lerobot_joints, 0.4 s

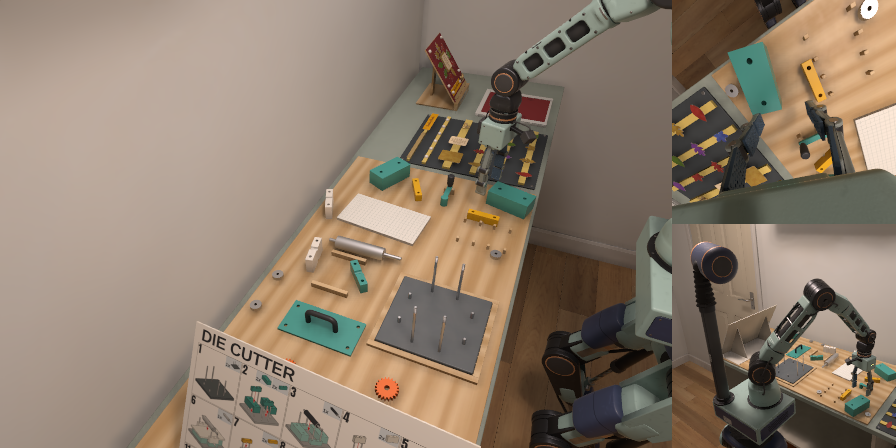R joints 47 34 22 108 -18 42 0, 439 -235 913, 0 0 -100, 26 97 0, 74. Torso joints 375. Base. Camera 337 845 1657, 35 -67 -65, -90 -43 -4
{"j1.pos": 47.4, "j2.pos": 33.9, "j3.pos": 22.0, "j4.pos": 107.6, "j5.pos": -18.0, "j6.pos": 42.1, "j7.pos": -0.1, "grip.pos": 54, "t1.pos": 375.2, "forward.pos": 0.0, "left.pos": 0.0, "turn_left.pos": 0.0}

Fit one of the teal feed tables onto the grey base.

{"j1.pos": 49.4, "j2.pos": 32.2, "j3.pos": 22.1, "j4.pos": 110.3, "j5.pos": -17.6, "j6.pos": 41.0, "j7.pos": -1.8, "grip.pos": 54, "t1.pos": 375.3, "forward.pos": 0.0, "left.pos": 0.0, "turn_left.pos": 0.0}
